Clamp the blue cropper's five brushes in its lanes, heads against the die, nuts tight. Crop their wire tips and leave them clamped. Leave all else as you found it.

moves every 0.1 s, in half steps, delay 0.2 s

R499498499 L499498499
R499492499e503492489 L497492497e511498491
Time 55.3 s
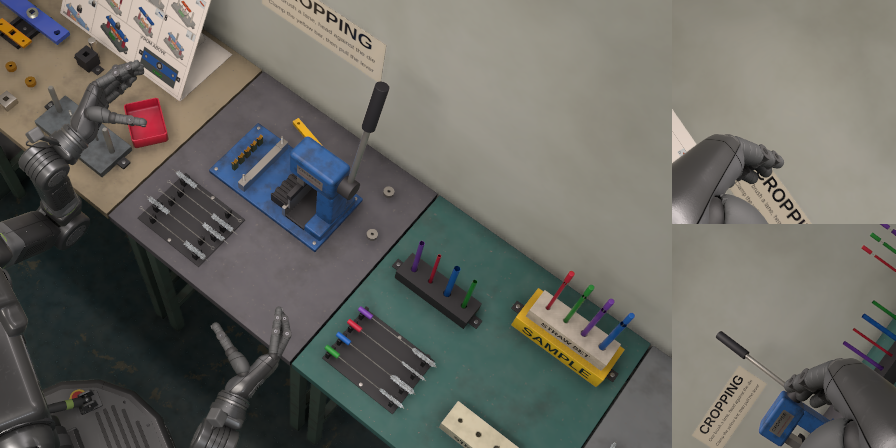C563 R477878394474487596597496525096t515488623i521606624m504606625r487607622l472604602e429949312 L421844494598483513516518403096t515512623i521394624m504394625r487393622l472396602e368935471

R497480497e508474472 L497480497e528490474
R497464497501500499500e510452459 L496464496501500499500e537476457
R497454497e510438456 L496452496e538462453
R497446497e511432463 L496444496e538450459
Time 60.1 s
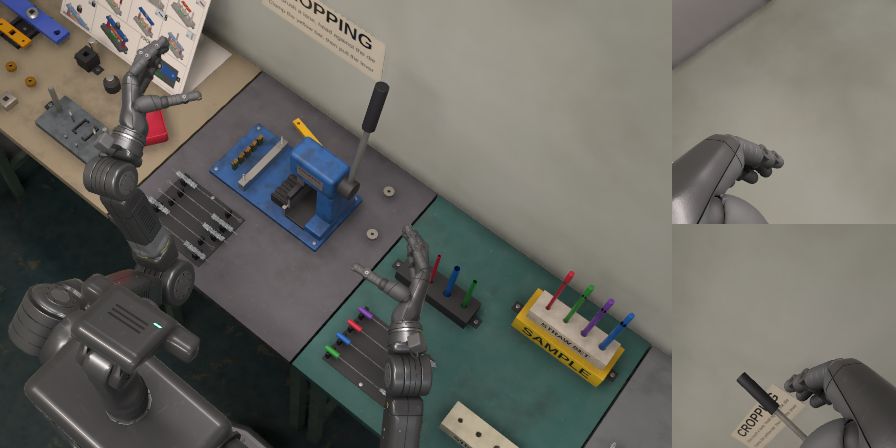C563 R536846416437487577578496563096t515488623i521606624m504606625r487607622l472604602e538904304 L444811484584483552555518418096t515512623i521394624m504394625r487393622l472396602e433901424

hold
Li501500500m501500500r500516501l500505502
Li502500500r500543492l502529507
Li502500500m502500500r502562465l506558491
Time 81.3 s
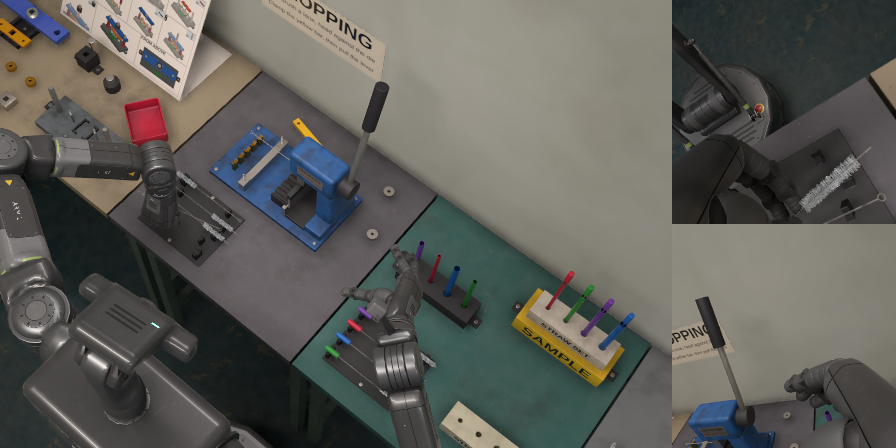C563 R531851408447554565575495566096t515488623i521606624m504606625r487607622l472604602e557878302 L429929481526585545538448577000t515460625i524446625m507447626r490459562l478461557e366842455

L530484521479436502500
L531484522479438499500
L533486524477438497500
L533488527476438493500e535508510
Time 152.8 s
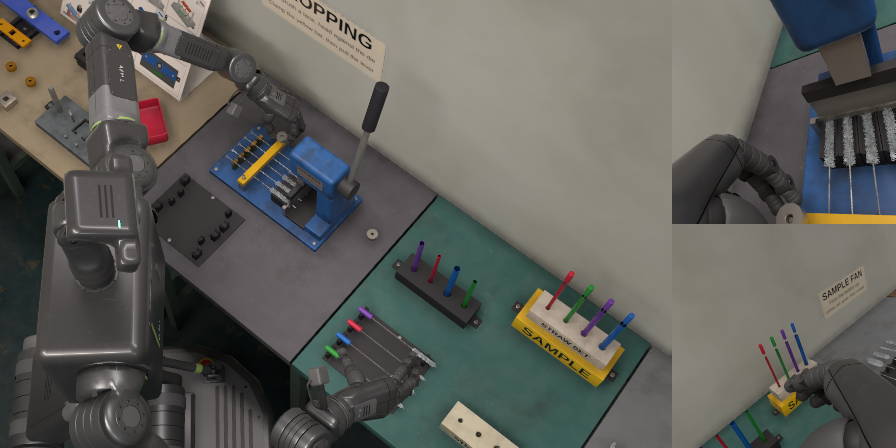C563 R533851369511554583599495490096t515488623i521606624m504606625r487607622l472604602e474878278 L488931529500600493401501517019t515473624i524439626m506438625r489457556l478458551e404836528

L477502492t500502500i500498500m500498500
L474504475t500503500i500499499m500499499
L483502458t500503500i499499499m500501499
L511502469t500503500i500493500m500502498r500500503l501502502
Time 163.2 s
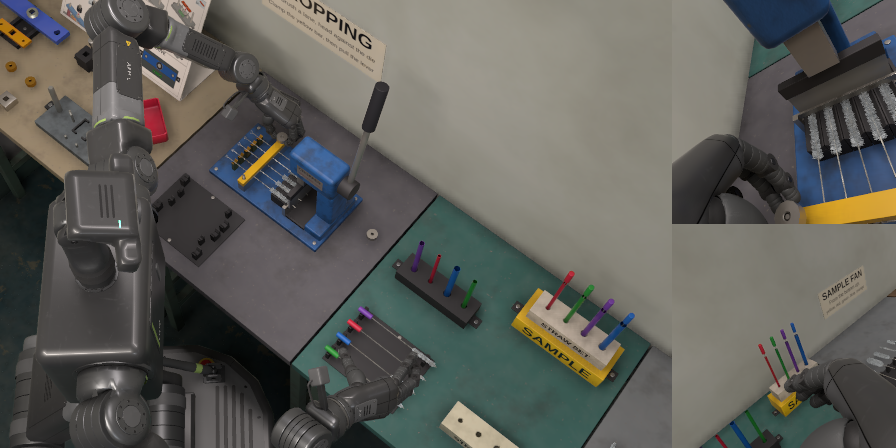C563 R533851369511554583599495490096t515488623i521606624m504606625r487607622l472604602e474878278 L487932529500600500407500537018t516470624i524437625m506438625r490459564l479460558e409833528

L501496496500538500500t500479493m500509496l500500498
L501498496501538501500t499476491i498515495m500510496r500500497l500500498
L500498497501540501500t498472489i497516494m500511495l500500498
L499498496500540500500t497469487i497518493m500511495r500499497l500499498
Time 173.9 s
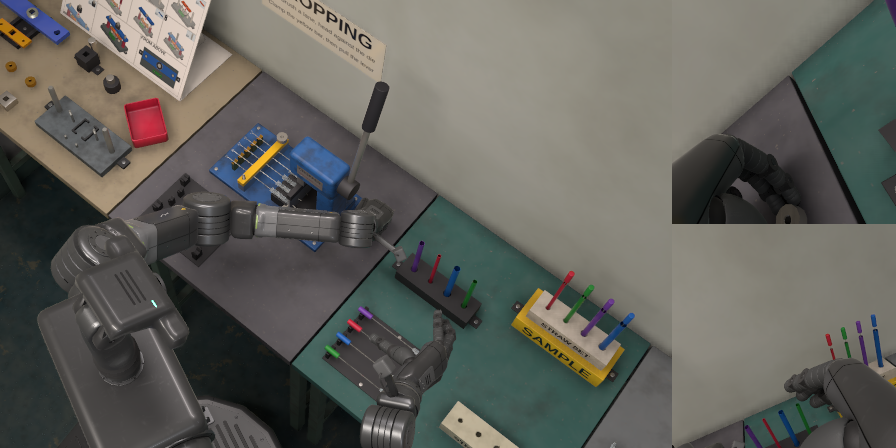C563 R546851382475554580594495533096t515488623i521606624m504606625r487607622l472604602e530878275 L541945474491599505446500416022t515475625i524438626m506439626r490459566l478461559e452894454

L494498500r500500497l501500497
L493498501i499504499m500504499
Lt500492498i499505498m500505498r500500497l501500497
Lr500500497
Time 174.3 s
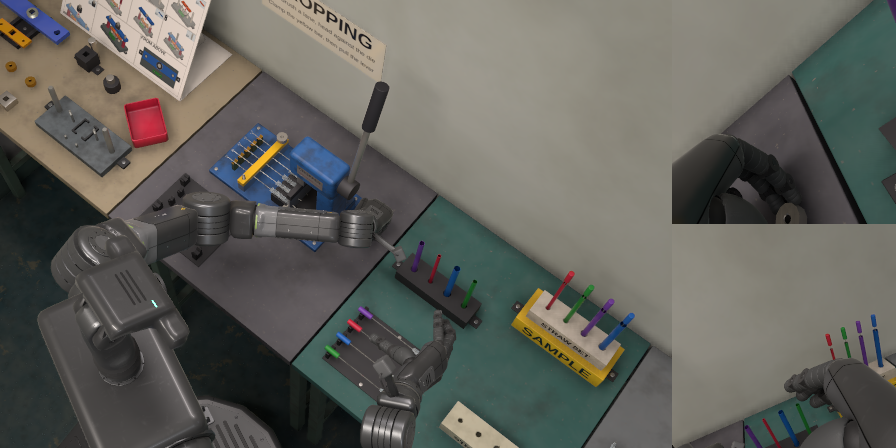C563 R546851382475554580594495533096t515488623i521606624m504606625r487607622l472604602e530878275 L540945474491599505446500416019t515472624i524439625m506438625r490459564l479461557e451894454

Lm500504498l500500498
L499494499t501491498i499504499r499500497l500500498
L499484496
L496472490501504499500r500499497l500499498
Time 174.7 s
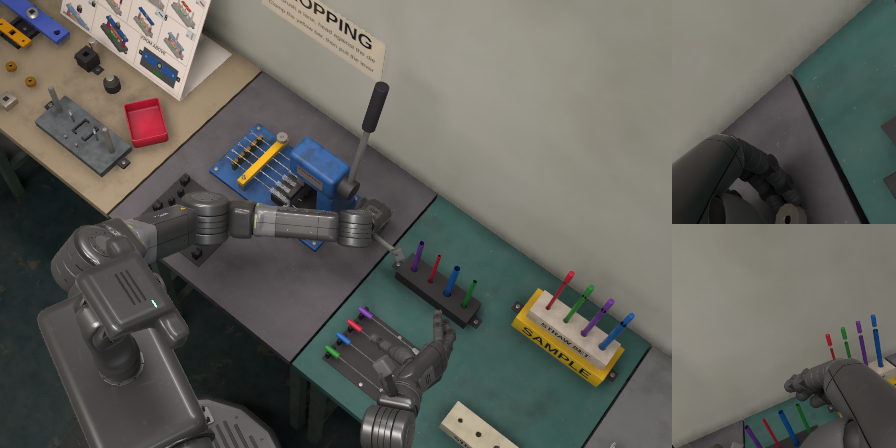C563 R546851382475554580594495533096t515488623i521606624m504606625r487607622l472604602e530878275 L540945474491599505446500416019t515473624i524440625m506438625r490460561l479460554e451894454

L481462476501512499500
L463462458503524497500e454504530
L440470435504536496500r500499498l500499498e427510537
L419478426504546496500t501489498i499505499
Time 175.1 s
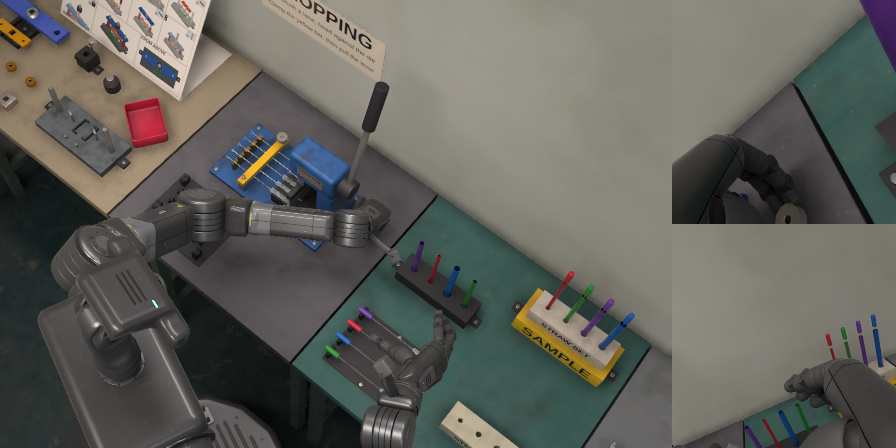C563 R546851382475554580594495533096t515488623i521606624m504606625r487607622l472604602e530878275 L537938469493600507439502421019t515473624i524439625m506438625r490459558l479459552e446894458

L403478433504550496500t501488497i499506498m500505498
L395472453503550497500t501487497i499507498r499499499
L390470486500548503500t501488497
L386468516499544504500e373430563
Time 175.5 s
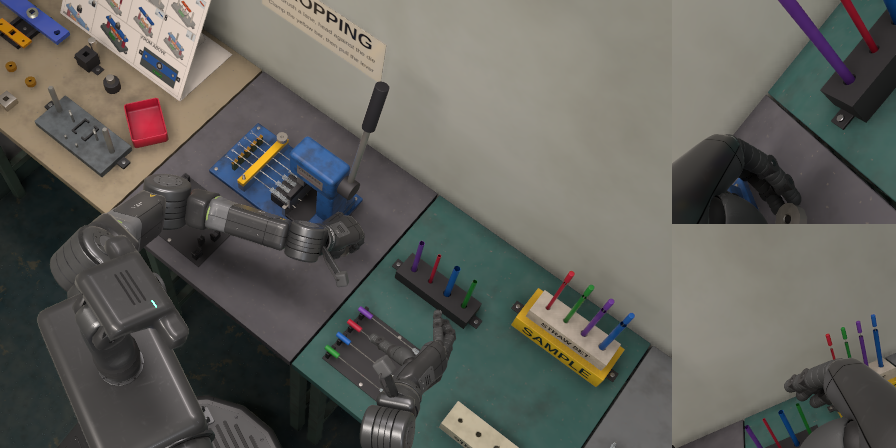C563 R546851382475554580594495533096t515488623i521606624m504606625r487607622l472604602e530878275 L518933456500599512416507446018t515472624i524439625m507438625r490458556l478459551e424895467

L388466539497538506500m499506498
L393468552496534507500
L400472561496530507500
L404476574497526506500
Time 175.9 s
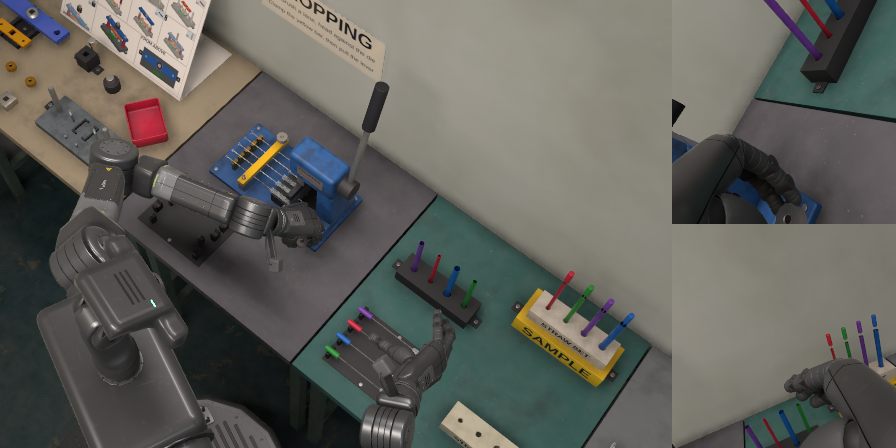C563 R546851382475554580594495533096t515488623i521606624m504606625r487607622l472604602e530878275 L496927463500599512404503472018t515472624i524440625m506438625r490457556l478459551e398878479

L416482585497520503500i499506498m500505498
L428490595499514501500t501490497i499505498m500504498
L438498602499508501500t501491498
L447502602499504501500t501490497
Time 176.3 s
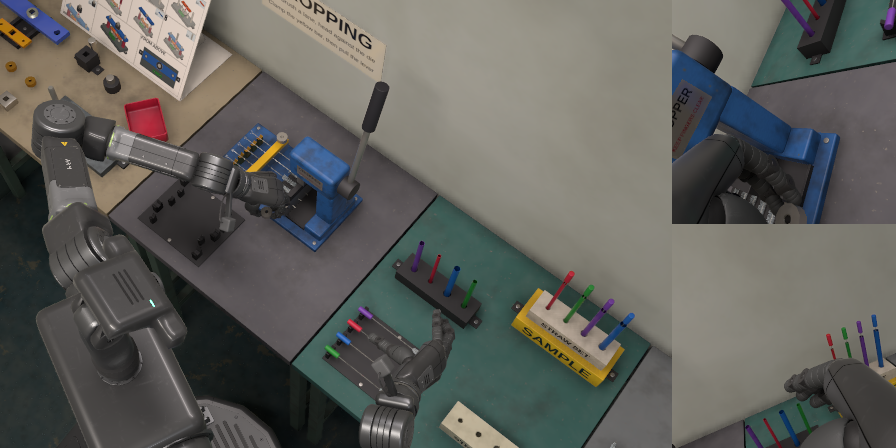C563 R546851382475554580594495533096t515488623i521606624m504606625r487607622l472604602e530878275 L478924480499599510401500488018t515472624i524439625m506438625r490457556l478459551e379855481

L454502595500504500500t502488497i499506498m500505498
L464504577
L478508548
L490512521
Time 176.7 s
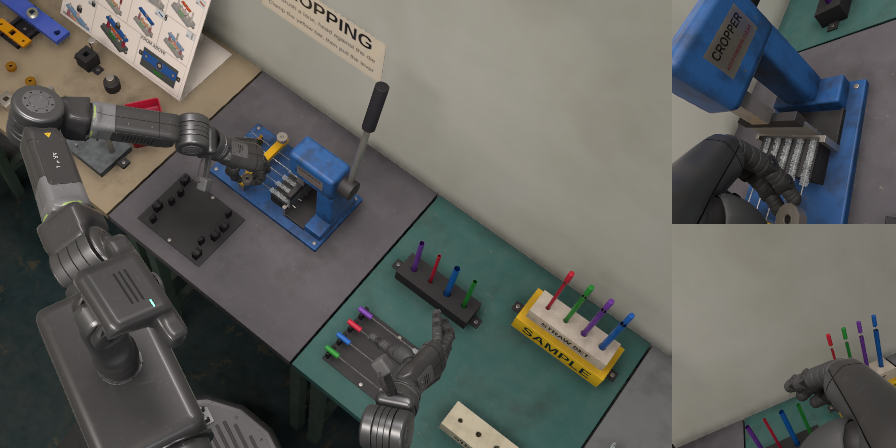C563 R546851382475554580594495533096t515488623i521606624m504606625r487607622l472604602e530878275 L468924500499599510400500490018t515472624i524439625m506438625r490457556l478459551e374846480

L496506507t501492498i499505499m500503499
hold
L500498497
hold
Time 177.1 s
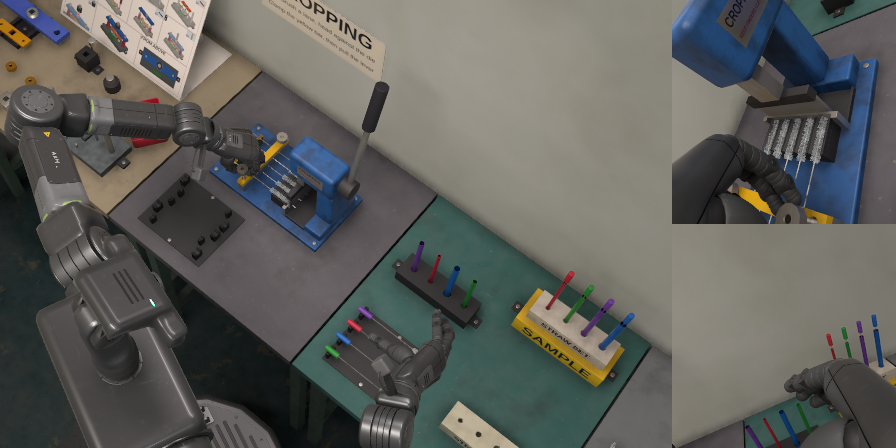C563 R546851382475554580594495533096t515488623i521606624m504606625r487607622l472604602e530878275 L466926503499599510400500490019t515472624i524439625m506438625r490457556l478459551e374846480

L503500497
L504502496503500500500
L506504494
L503508494
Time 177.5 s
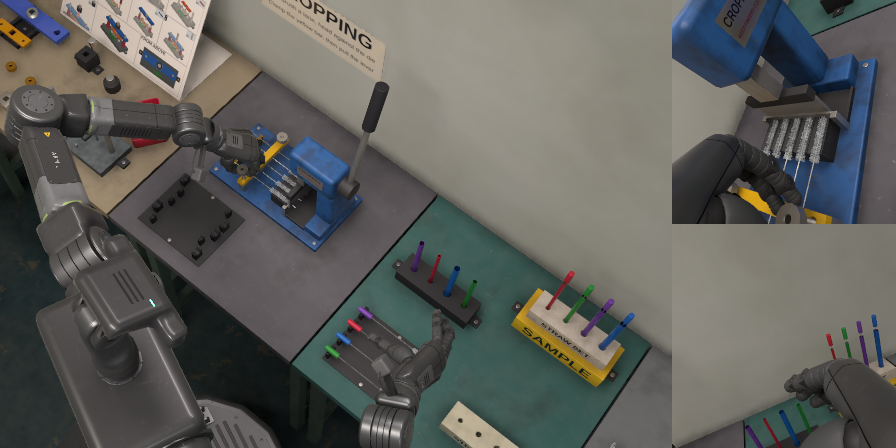C563 R546851382475554580594495533096t515488623i521606624m504606625r487607622l472604602e530878275 L467927503499599511400500490019t515473624i524439625m506438625r490457556l478459551e375846480

L501510496
L501510499
L501508499
L500508500
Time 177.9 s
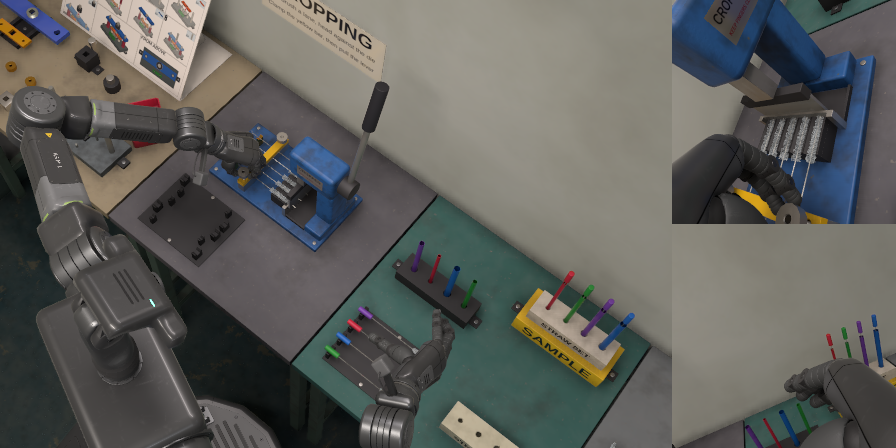C563 R546851382475554580594495533096t515488623i521606624m504606625r487607622l472604602e530878275 L467929502499599511400500490019t515473624i524439625m506438625r490457556l478459551e375848480

L499506499
L499506499
L501504499
hold
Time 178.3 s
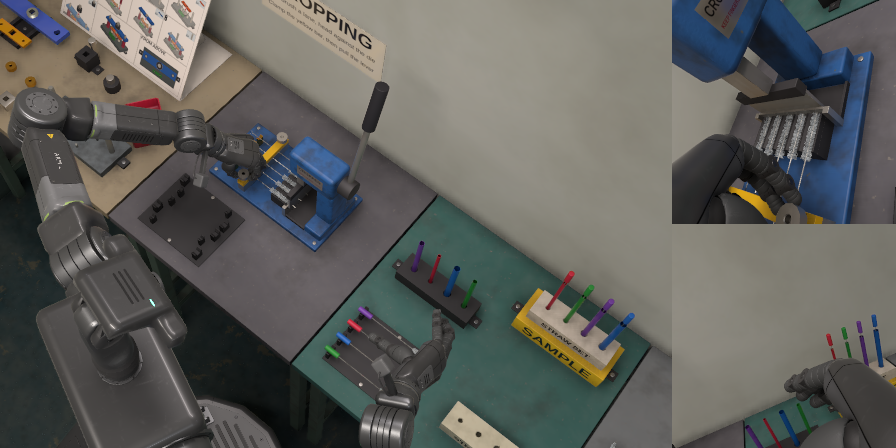C563 R546851382475554580594495533096t515488623i521606624m504606625r487607622l472604602e530878275 L467931502499599511400500490019t515472624i524439625m506438625r490457556l478459551e375849480

hold
L499500501489500500500t500494499i499503499m500502499
L497498503477502497500t500499500i500501500m500501500
L487498499480502497500t500501500i500499500m500499500
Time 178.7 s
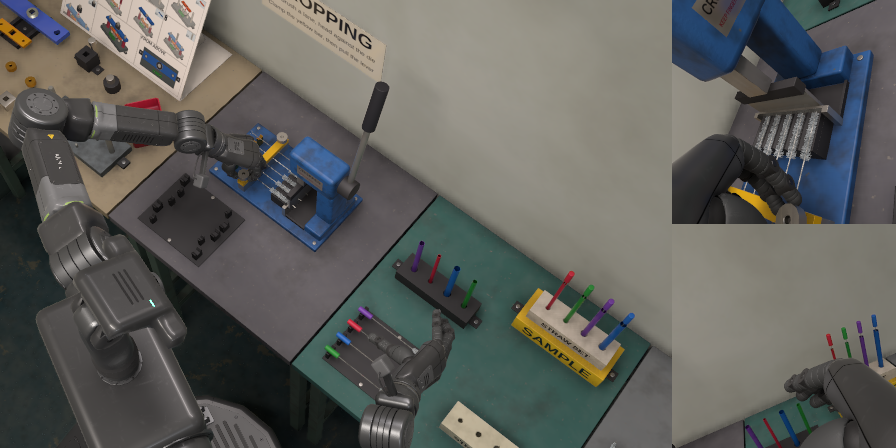C563 R546851382475554580594495533096t515488623i521606624m504606625r487607622l472604602e530878275 L467931503499600509400500490019t515473624i524439625m506438625r490457556l478459551e376849480

L480500489t500502500i500499500m500499500
L481502468t500503500i500499500m500499500
L494502452t500503500i500500499m500501499
L517502472t500504500i500494499m500501498r500501502l500501501
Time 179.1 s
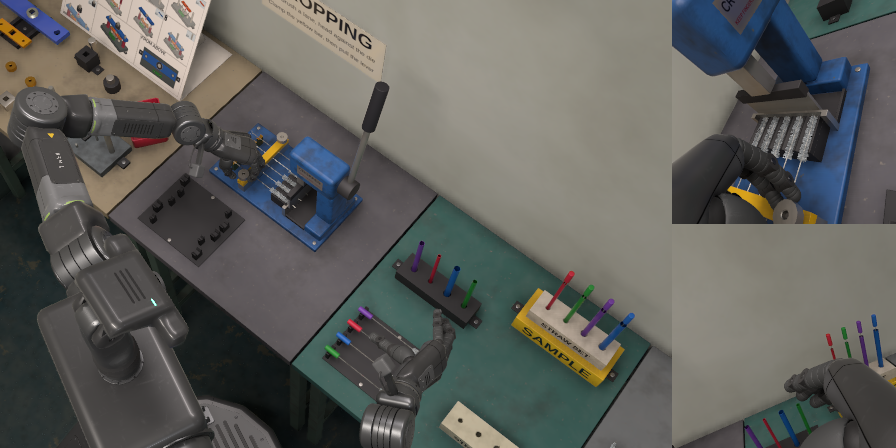C563 R546851382475554580594495533096t515488623i521606624m504606625r487607622l472604602e530878275 L465931501501600500400501491026t515474624i524436626m506430627r490457556l478459551e375847480

L540500508t500501500r501503503l500502505
L533498532i499495500r500502506l500501504
L512498540r500501504
L499496544r500500503l501501504
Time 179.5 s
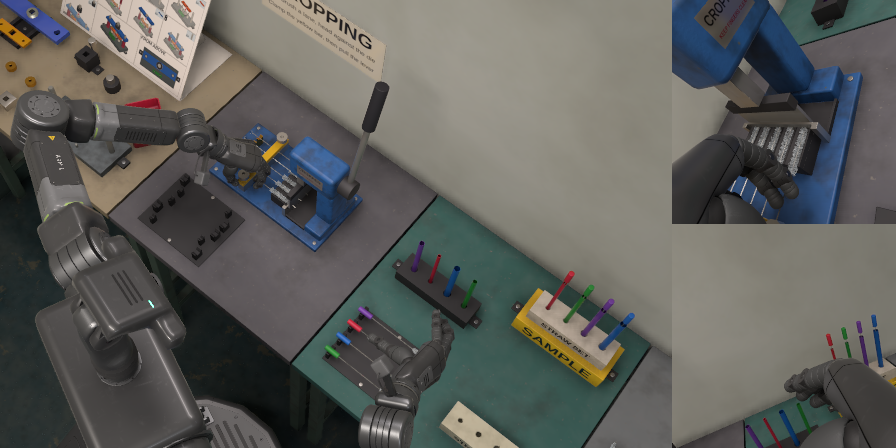C563 R545851382475554580594495533096t515488623i521606624m504606625r487607622l472604602e530878275 L470932500500600500400500491031t515477624i524431625m506431625r490460559l478460554e377853480

L495496545r500500502l501501504
L478498531t495492499r500500502
L459498510r500500502
L467498479t500498500r500500502l500500501
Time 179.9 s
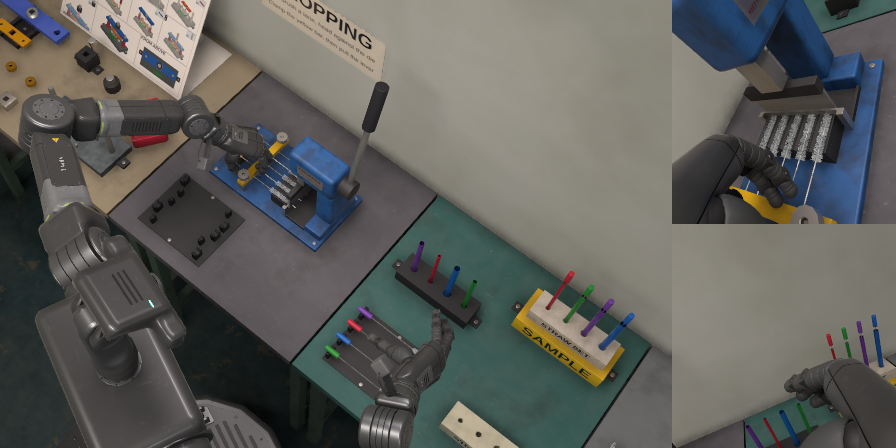C563 R546851382475554580594495533096t515488623i521606624m504606625r487607622l472604602e530878275 L468931508500600500400500491032t515477624i523430625m506431625r490460563l479461558e378853480

L491498449t501500500r500500502
L502500435t501501500
L507500439i500505499
L524500467i500502500
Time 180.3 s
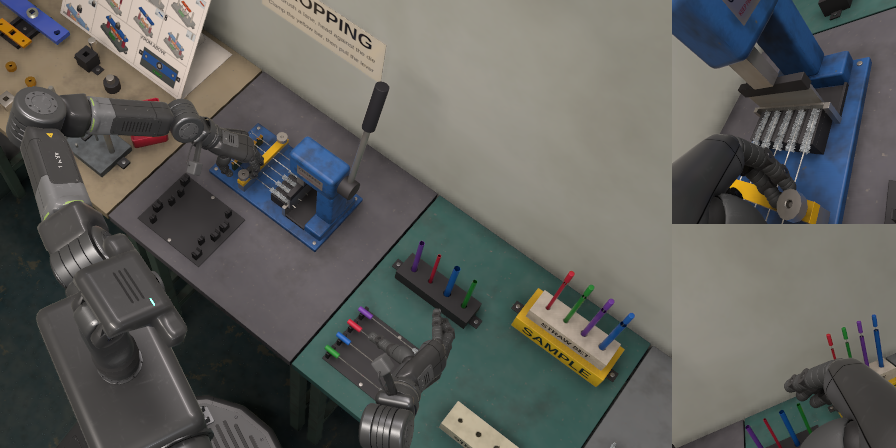C563 R546851382475554580594495533096t515488623i521606624m504606625r487607622l472604602e530878275 L464931501501600501400501491033t515476624i523429625m506426626r490460565l478461559e375847480

L541498507
L533498532
L512498540
L499498544
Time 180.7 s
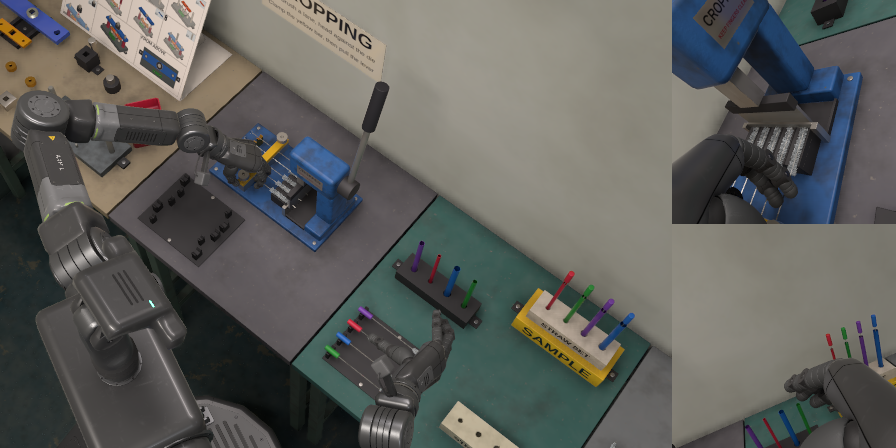C563 R546851382475554580594495533096t515488623i521606624m504606625r487607622l472604602e530878275 L470932500500600500400500491031t516477624i523431625m506430625r490460566l478461559e377853480

L493498547t494497500
L476498533t494493499
L460498512t497494499
L469498478t500498500
